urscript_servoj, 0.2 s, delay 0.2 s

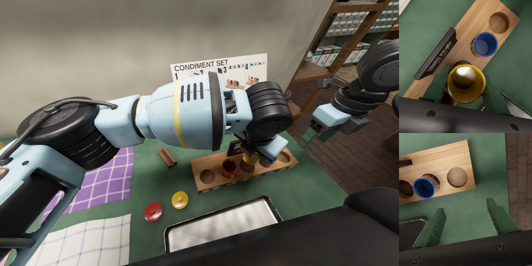R joints 113 83 -68 127 98 -103 40, 375 -393 160, 0 -1 -100, 7 -100 1, 66. L joints 120 -13 -86 88 76 -78 41, 394 -227 128, 17 -32 -93, -88 -47 0, 49. Torso joints 364. Base. Head -12 48. Camera 206 -17 463, 65 -14 -74, -21 -98 0
servoj([1.9648, 1.4466, -1.1782, 2.2153, 1.7047, -1.7982, 0.7056]) # right
rq_move(102) # right
servoj([2.0986, -0.2315, -1.4936, 1.5377, 1.3299, -1.3612, 0.7074]) # left
rq_move(141) # left
set_torso([0.364])
set_base([0.000, 0.000, 0.0000])
set_head([-0.2089, 0.8399])

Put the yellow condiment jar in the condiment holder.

servoj([1.9651, 1.4475, -1.1777, 2.2155, 1.7056, -1.7974, 0.7050]) # right
servoj([2.0385, -0.2362, -1.5419, 1.5264, 1.2763, -1.3144, 0.7067]) # left
rq_move(151) # left
set_base([0.000, 0.000, 0.0001])
